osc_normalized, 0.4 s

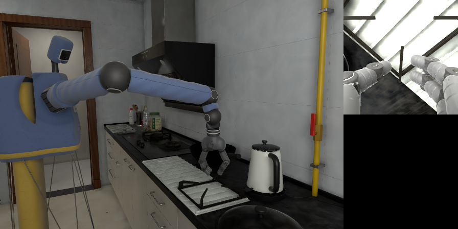R 765 -719 93, 7 7 -100, -72 70 0, 32, tips 0 -28 177, 15 26 178, -15 26 178. Base. Camera 189 -1662 496, 36 93 -12, 93 -36 -2

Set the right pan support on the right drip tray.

[0.033, 0.033, -0.192, 0.000, 0.000, 0.000, 0.58, 0.000, 0.000, 0.000, 0.000, 0.000, 0.000, 0.000, 0.000, 0.000, 0.000, 0.000, 0.000]
